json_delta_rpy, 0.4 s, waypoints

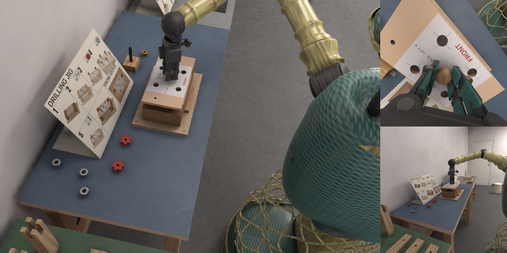R 639 -362 162, 2 1 -100, -37 93 0, 29. Base. Camera 560 636 1115, -2 -61 -79, -99 -7 7

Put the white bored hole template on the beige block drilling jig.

{"arm": {"position": {"x": 0.1, "y": 1.4, "z": -5.2}, "grip": 0.00}}
